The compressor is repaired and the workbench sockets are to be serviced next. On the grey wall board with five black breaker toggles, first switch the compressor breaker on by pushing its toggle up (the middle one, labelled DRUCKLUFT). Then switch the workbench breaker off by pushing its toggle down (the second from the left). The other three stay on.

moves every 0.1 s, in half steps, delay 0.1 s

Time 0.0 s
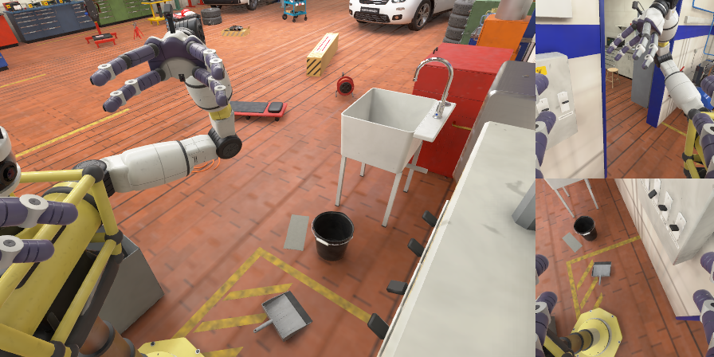C539 R445563282551573545555512417202t529383735i529616735m471616735r471384735e380590169 L440553396506508400400497494202t529617735i529383734m471383734r471617734e440658516

hold
Lt500488505i500507503m500507503r500493503
Lt500441516i500522509m500522509r500478509
Lt500391511i500572516m500572516r500428516
Lt500359483i500587512m500587512r500413512
Lt500382462i500581503m500581503r500419503
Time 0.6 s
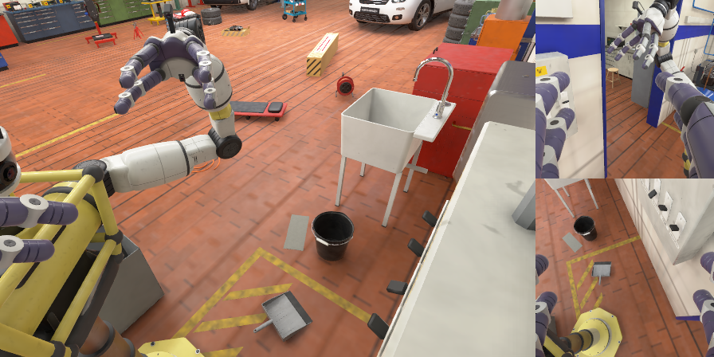C539 R445563282551573545555512417202t529383735i529616735m471616735r471384735e380590169 L440553396506508401400497494000t529483739i529457751m471457751r471543751e440658516

Lt500434468i500542498m500542498r500458498
Li500513499m500511499r500489499
Lt498473482i500526496m500500499r500500499
Lt491490491i500544482m500513486r500487486
Lt480517501i500539456m500508459r500492459
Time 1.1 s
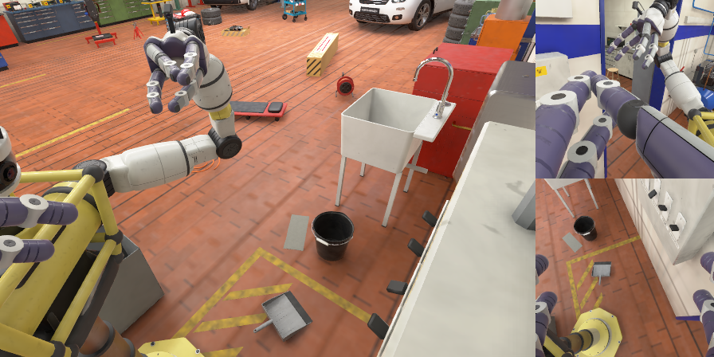C539 R445563282551573545555512417202t529383735i529616735m471616735r471384735e380590169 L440553396506508400400497494000t528467732i529453751m471487746r471513746e440658516

Lt475527501i500532432m500497434r500503434
Lt479532502i500524436m500493441r500507442
Lt492519500i500503462m500495467r500505467
Lt496510500i500494486m500494493r500506493
Li500498493m500497494r500503494
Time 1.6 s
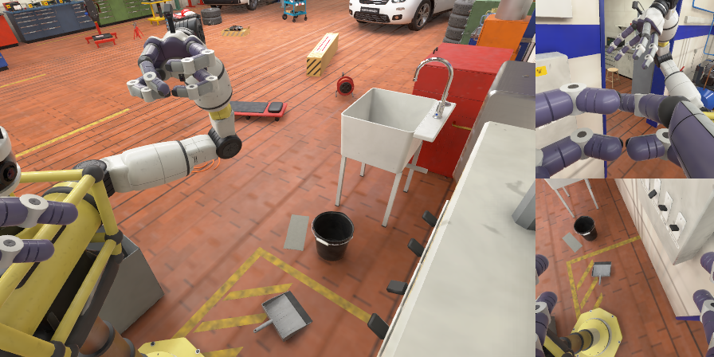C539 R445563282551573545555512417202t529383735i529616735m471616735r471384735e380590169 L440553396506508400400497494000t502501733i529480680m471484679r471516679e440658516

Lt499501501i500500495
L509510496502498500500i500501497
L522524487506496499500t500499501
L538540477509492496500t500499500
L551552470513488495500t500499500
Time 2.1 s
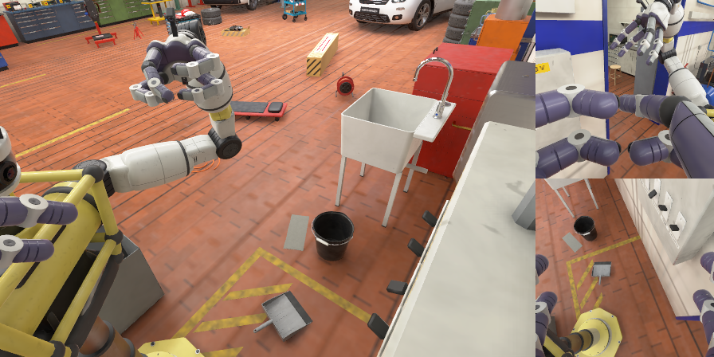C539 R445563282551573545555512417202t529383735i529616735m471616735r471384735e380590169 L445558393509512401400499491000t500502734i529481674m471482673r471518674e440659517

L558562466515486494500t500499500i500501500
L562566465517484494500t500499501i500501499
L566568464517484494500
L565566462517484494500
L565566460517482494500
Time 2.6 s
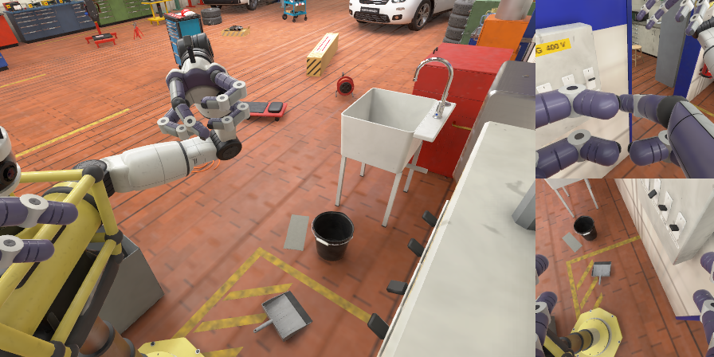C539 R445563282551573545555512417202t529383735i529616735m471616735r471384735e380590169 L463577383522526406402506479000t500500735i529482673m471482673r471518674e440660516

L565566460519482494500
L565566462519482494500
L565566462517482494500
L567566460517482492500
L568566458517482492500
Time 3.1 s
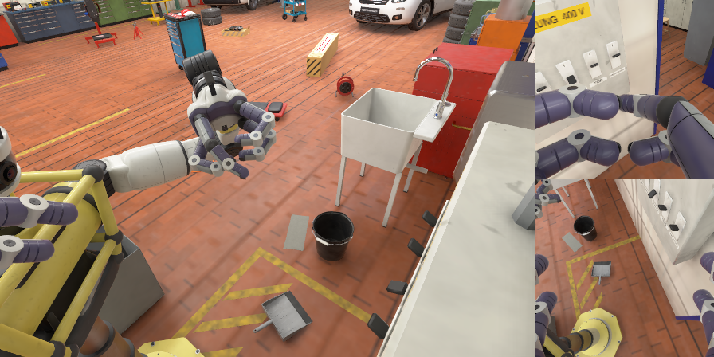C539 R445563282551573545555512417202t529383735i529616735m471616735r471384735e380590169 L482596372537539415407516467000t500500735i529482673m471482673r471518674e443658513

L568564458517484492500
L566564458517484492500e519494465
L566564458517482492500
L568564456517482494500
L568560456517482492500
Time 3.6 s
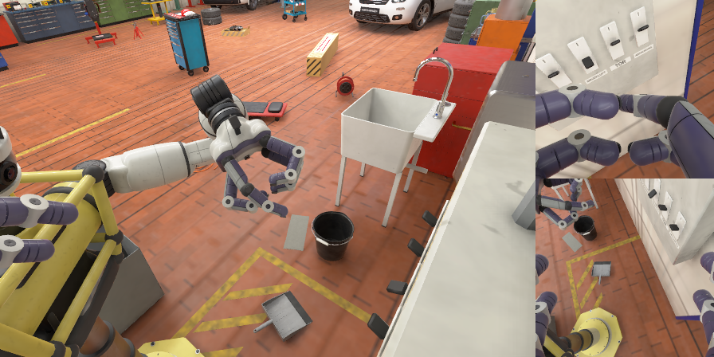C539 R445563282551573545555512417202t529383735i529616735m471616735r471384735e380590169 L503616360551550430414529458000t500500735i529482673m471482673r471518674e448657503

L569560453517482492500
L569558453517482492500
L571558451517484492500
L569552451517484492500
L567548452517484492500
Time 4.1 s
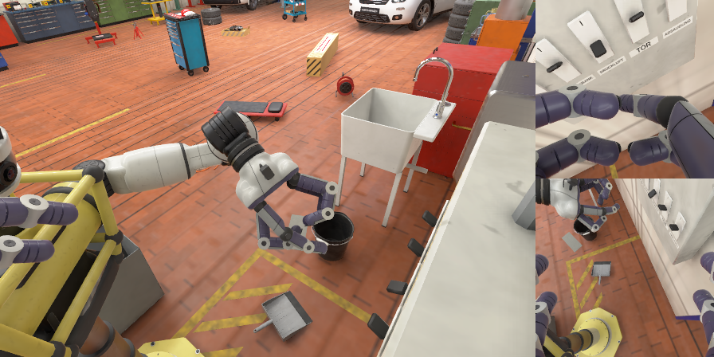C539 R445563282551573545555512417202t529383735i529616735m471616735r471384735e380590169 L522631348562556445421540453000t500500735i529482673m471482673r471518674e454653489

L558538458513486493500e518494443
L546528467509488494500
L528516479505492495500
hold
hold
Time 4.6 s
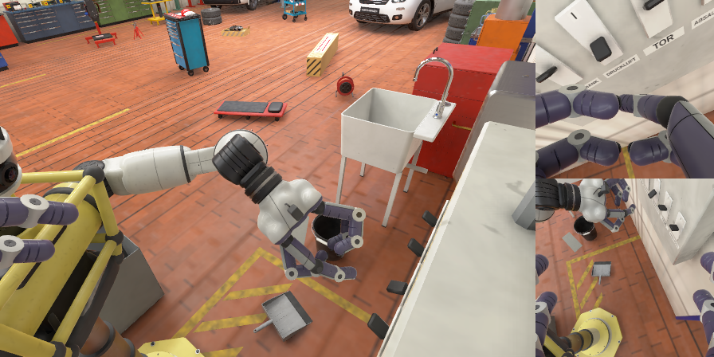C539 R445563282551573545555512417202t529383735i529616735m471616735r471384735e380590169 L532638341568558455427546450000t500500735i529482673m471482673r471518674e457651478

L500500502500500498500
hold
L514502489
L533504476
L549508462
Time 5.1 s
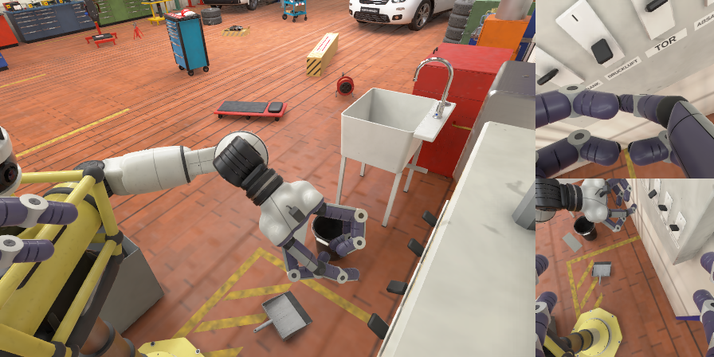C539 R445563282551573545555512417202t529383735i529616735m471616735r471384735e380590169 L536638339568558455427547450000t500500735i529482673m471482673r471518674e457651475

L556510456
L551504462
L539496473
L525486482
L512474491
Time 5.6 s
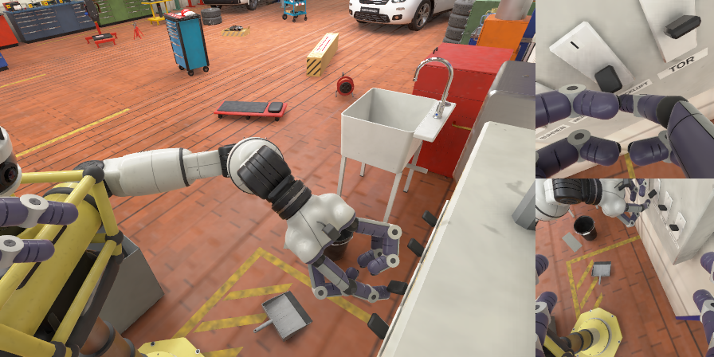C539 R445564282551573545555512417202t529383735i529616735m471616735r471384735e380590169 L548638329567558455427546450000t500500735i529482673m471482673r471518674e459648465

L503466495
L500464500
L500462500e500488492
L501464498t501497499e501488487
L501480498e501488494
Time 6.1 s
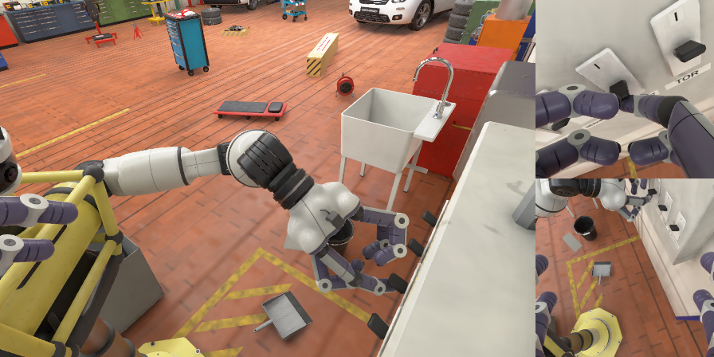C539 R445563282552573545555512417202t529383735i529616735m471616735r471384735e380590169 L548629329568558454427547450000t500501735i529482673m471482673r471518674e459643462

L500490500t500498499
hold
hold
L499498502
L493502516t501496499
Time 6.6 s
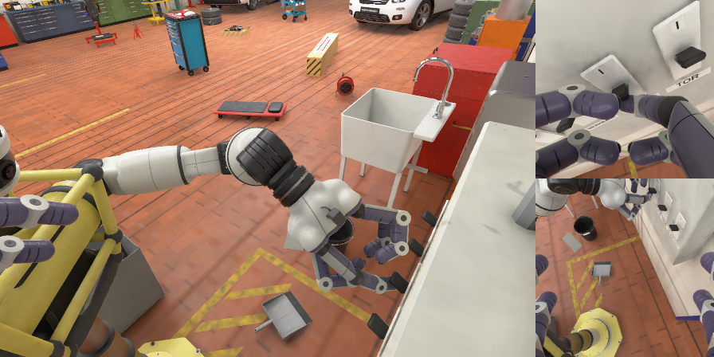C539 R445564282551573545555512417202t529383735i529616735m471616735r471384735e380590169 L548629329568557455427547450000t500501735i529482673m471482673r471518674e459643463

L489504533
L496492552t501498500
L506476562t500501500
L527460564t500502501
L544450558
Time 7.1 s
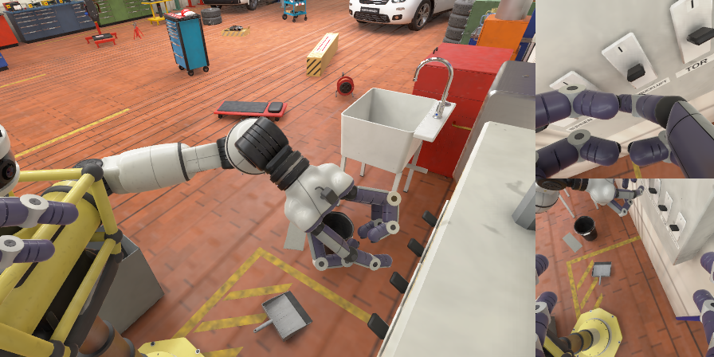C539 R445563282551573545555512417202t529383735i529616735m471616735r471384735e380590168 L549624343569557454428547450000t501499734i529482673m471482673r471518674e458642473

L559454542
L563468524e501478485
L551488509e502494483
L535504500e502504489
L516522498e502514500
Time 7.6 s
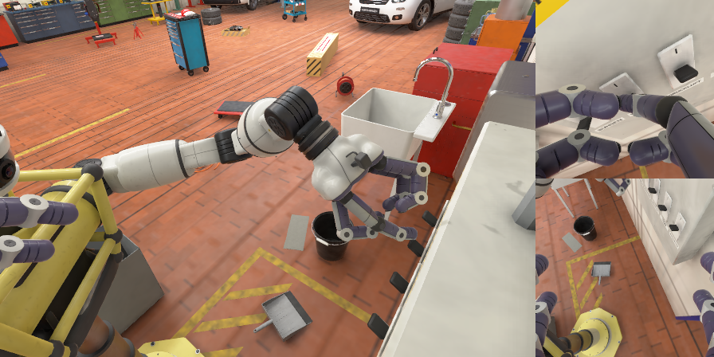C539 R445564282551573545555512417202t529383735i529616735m471616735r471384735e380590169 L563617349567558454426546451000t501500735i529482673m471482673r471518674e458637470

L506532501e503526503
L502532500e500528510
L502534500t499501500
L500530500
L500524500
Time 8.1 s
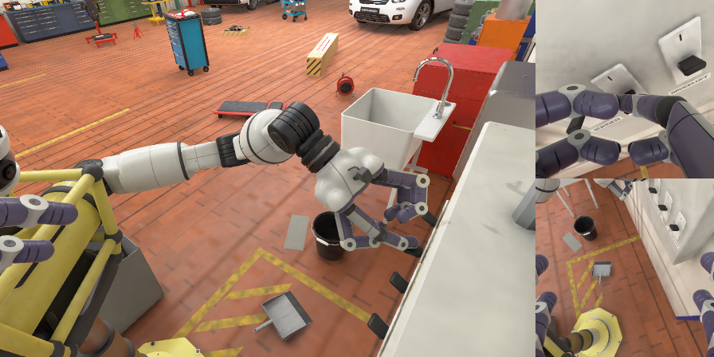C539 R445563282551573545555512417202t529383735i529616735m471616735r471384735e380590169 L564625349568557455427547450000t500499735i529482673m471482673r471518674e458643472

L500514500
hold
hold
L484494510503500505500t500503501
L465480525507500511500
L443460536510500516500
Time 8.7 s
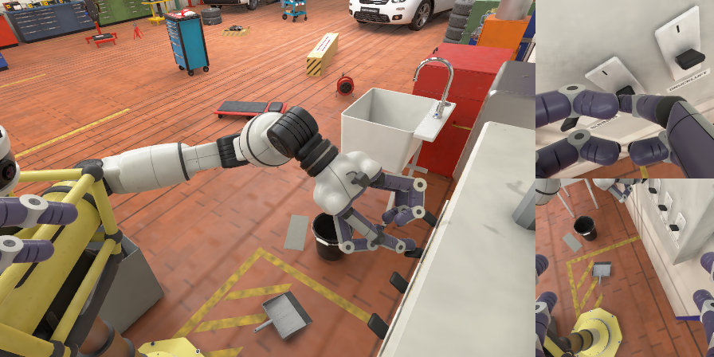C539 R446564282551573545555512417202t529383735i529616735m471616735r471384735e380590169 L561626351567559455427546450000t500500735i529482673m471482673r471518674e457641475

L430450543513500520500t500499500
L424446542515500521500
L423446540516500523500e491430490
L428448535516500523500e492434481
L438456527513500520500
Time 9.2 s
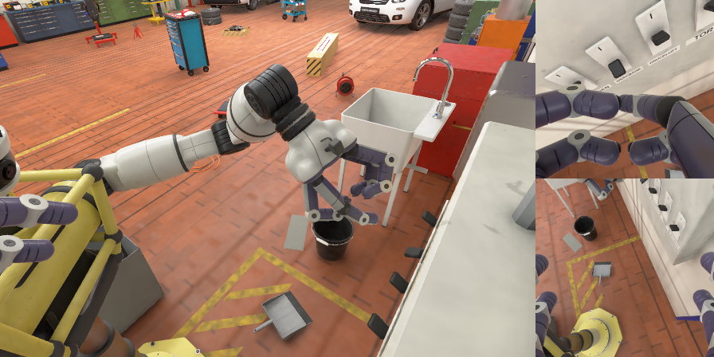C539 R445563282551573545555512417202t529383735i529616735m471616735r471384735e380590168 L542613362557573462420539454000t500500735i529482673m471482673r471518674e455626476

L462474515509500514500
hold
hold
L502500500
hold
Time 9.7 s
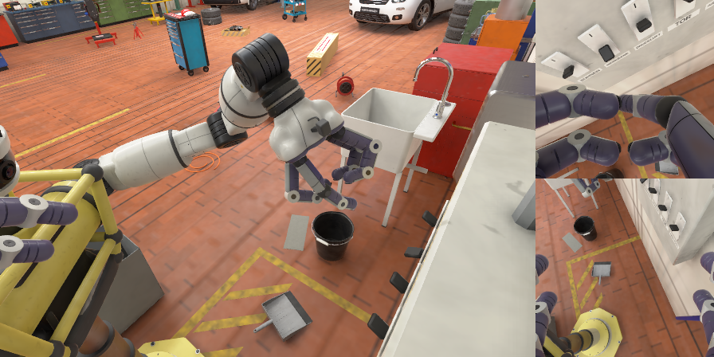C539 R445564282551573545555512417202t529383735i529616735m471616735r471384735e380590169 L535609365551579466417535456000t500500735i529482673m471482673r471518674e454621474

hold
hold
hold
hold
hold
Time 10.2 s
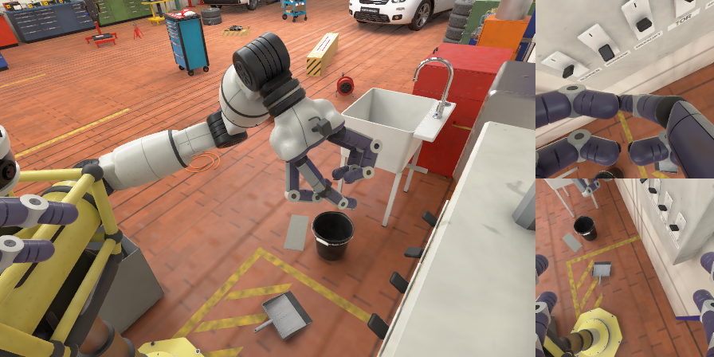C539 R445563282551573545555512417202t529383735i529616735m471616735r471384735e380590169 L535609365551579466417535456000t500500735i529482673m471482673r471518674e454620474

hold
hold
hold
hold
hold
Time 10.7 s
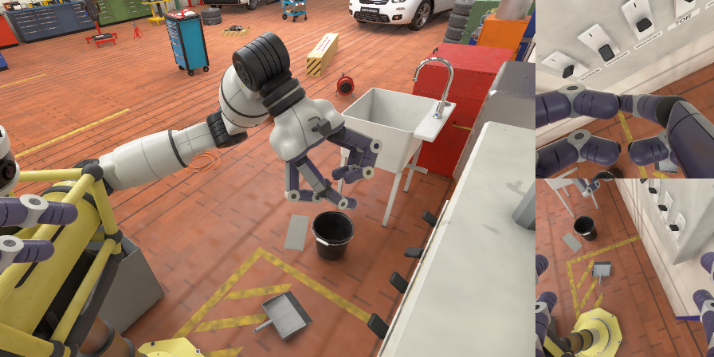C539 R445563282551573545555512417202t529383735i529616735m471616735r471384735e380590169 L535609365551579466417535456000t500500735i529482673m471482673r471518674e454620474

hold
hold
hold
hold
hold
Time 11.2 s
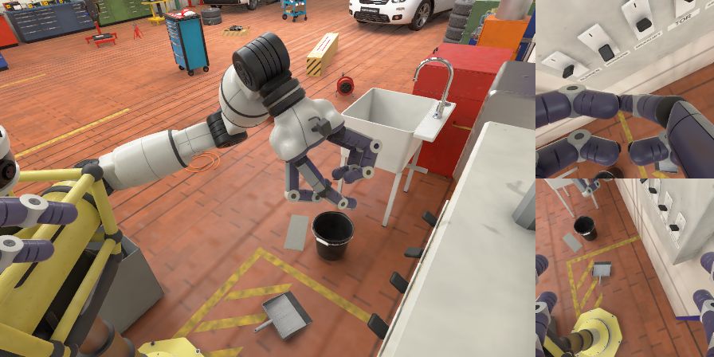C539 R445563282551573545555512417202t529383735i529616735m471616735r471384735e380590169 L535609365551579466417535456000t500500735i529482673m471482673r471518674e454620474

done
